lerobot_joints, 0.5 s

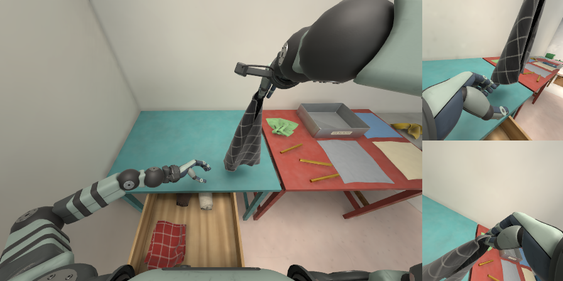R joints 171 19 46 110 58 -14 12, 502 -141 1293, 30 8 -95, 91 -33 26, 0, tips 12 33 105, 16 42 105, 3 37 105, -11 38 102. L joints 45 57 117 124 24 8 -46, 416 22 975, -22 -83 -51, -96 27 -2, 44, tips 12 -11 105, 17 -68 106, 3 -68 105, -11 -69 102. Torso joints 770. Base. Head 0 48. Camera 133 1 1502, 67 0 -75, 0 -100 0
{"right_j1.pos": 170.5, "right_j2.pos": 18.9, "right_j3.pos": 45.8, "right_j4.pos": 109.6, "right_j5.pos": 57.6, "right_j6.pos": -13.5, "right_j7.pos": 11.9, "right_grip.pos": 0, "right_thumb_x.pos": 11.9, "right_thumb_y.pos": 32.7, "right_thumb_z.pos": 105.4, "right_index_x.pos": 16.0, "right_index_y.pos": 42.4, "right_index_z.pos": 105.5, "right_middle_x.pos": 2.8, "right_middle_y.pos": 37.2, "right_middle_z.pos": 104.9, "right_ring_x.pos": -10.8, "right_ring_y.pos": 38.4, "right_ring_z.pos": 101.7, "left_j1.pos": 45.0, "left_j2.pos": 56.7, "left_j3.pos": 116.6, "left_j4.pos": 123.5, "left_j5.pos": 24.4, "left_j6.pos": 8.0, "left_j7.pos": -45.7, "left_grip.pos": 55, "left_thumb_x.pos": 12.5, "left_thumb_y.pos": -11.0, "left_thumb_z.pos": 104.7, "left_index_x.pos": 17.5, "left_index_y.pos": -67.7, "left_index_z.pos": 105.8, "left_middle_x.pos": 3.4, "left_middle_y.pos": -67.9, "left_middle_z.pos": 105.3, "left_ring_x.pos": -10.5, "left_ring_y.pos": -68.5, "left_ring_z.pos": 102.0, "t1.pos": 770.2, "forward.pos": 0.0, "left.pos": 0.0, "turn_left.pos": 0.0, "pan.pos": 0.0, "tilt.pos": 48.0}

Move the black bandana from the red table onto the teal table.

{"right_j1.pos": 170.6, "right_j2.pos": 18.9, "right_j3.pos": 45.8, "right_j4.pos": 109.4, "right_j5.pos": 57.6, "right_j6.pos": -13.6, "right_j7.pos": 11.8, "right_grip.pos": 0, "right_thumb_x.pos": 14.3, "right_thumb_y.pos": 53.8, "right_thumb_z.pos": 96.9, "right_index_x.pos": 16.4, "right_index_y.pos": 28.9, "right_index_z.pos": 99.8, "right_middle_x.pos": 4.0, "right_middle_y.pos": 33.0, "right_middle_z.pos": 102.5, "right_ring_x.pos": -10.8, "right_ring_y.pos": 38.7, "right_ring_z.pos": 102.1, "left_j1.pos": 33.0, "left_j2.pos": 51.4, "left_j3.pos": 115.7, "left_j4.pos": 131.7, "left_j5.pos": 3.4, "left_j6.pos": 30.6, "left_j7.pos": -52.7, "left_grip.pos": 33, "left_thumb_x.pos": 12.6, "left_thumb_y.pos": -19.1, "left_thumb_z.pos": 104.2, "left_index_x.pos": 17.5, "left_index_y.pos": -59.8, "left_index_z.pos": 105.3, "left_middle_x.pos": 3.4, "left_middle_y.pos": -62.7, "left_middle_z.pos": 105.3, "left_ring_x.pos": -10.5, "left_ring_y.pos": -62.4, "left_ring_z.pos": 102.1, "t1.pos": 769.6, "forward.pos": 0.0, "left.pos": 0.0, "turn_left.pos": 0.0, "pan.pos": 0.0, "tilt.pos": 48.0}
